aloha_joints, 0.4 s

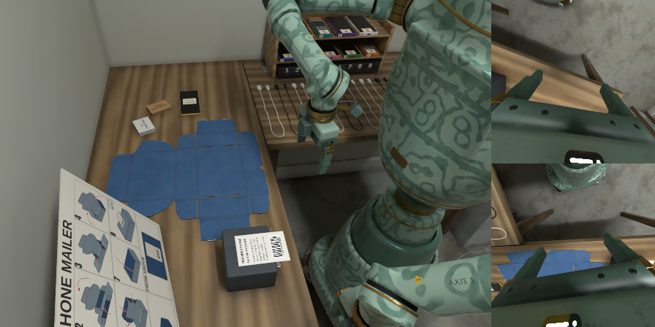R joints 94 31 -108 125 -128 90 -110, 335 -98 152, 0 0 -100, 0 100 0, 110. L joints -61 142 22 100 118 -43 53, 448 325 96, 0 0 -100, 0 100 0, 110. Torso joints 374. Base. Camera 715 452 766, -24 -66 -71, -95 32 3
[-1.066, 2.478, 0.385, 1.752, 2.058, -0.745, 0.931, 1.00, 1.643, 0.533, -1.886, 2.183, -2.239, 1.568, -1.925, 1.00, 0.374, 0.000, 0.000, 0.000]

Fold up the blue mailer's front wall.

[-1.065, 2.479, 0.384, 1.754, 2.057, -0.744, 0.933, 1.00, 1.643, 0.535, -1.887, 2.185, -2.240, 1.568, -1.924, 1.00, 0.374, 0.017, -0.002, 0.044]
